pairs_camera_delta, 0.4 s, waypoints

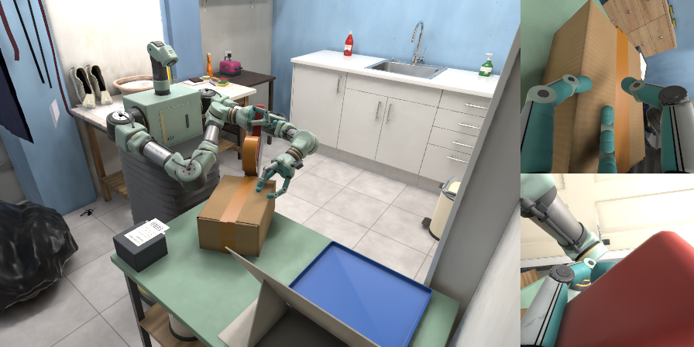R 57 -190 1242, 95 18 -27, -18 -41 -89, 23, tips 0 -3 137, -14 -11 92, 33 -19 84. L 11 52 1130, -65 69 -33, -31 -63 -71, 41, tips 0 28 147, 26 -15 147, -24 -14 147. Base. Camera 1544, 1 -87 -50

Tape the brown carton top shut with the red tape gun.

R: position x=+7 y=+35 z=+42 rotation rx=-12.3 ry=-2.0 rz=+2.6 grip=-16 thumb thumb_x=+0 thumb_y=+8 thumb_z=-3 index index_x=+13 index_y=+12 index_z=-69 middle middle_x=-50 middle_y=+26 middle_z=-66 | L: position x=+2 y=+11 z=+7 rotation rx=+0.7 ry=+0.0 rz=-0.4 grip=+15 thumb thumb_x=+0 thumb_y=+1 thumb_z=-1 index index_x=-3 index_y=-12 index_z=+0 middle middle_x=-7 middle_y=-19 middle_z=+1 | base forward=+0 left=+0 turn_left=+0.0
